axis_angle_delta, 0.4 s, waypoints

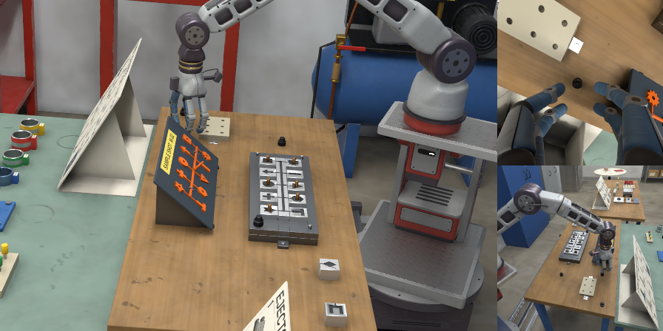R 691 -558 68, 0 1 -100, 61 79 1, 42, tips 18 -30 147, 18 29 147, -18 29 146, -18 -29 146. Base. Camera 2455 261 967, -83 -30 -46, -38 92 8

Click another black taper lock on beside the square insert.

position: 0.8 -1.3 -1.3; rotation: -0.52 0.00 0.86 0.4; gripper: 4.3; thumb: 0.0 0.0 0.0; index: 0.0 0.1 0.0; middle: 0.0 -0.1 0.0; ring: 0.0 0.0 0.0
base: 0.0 0.0 0.0
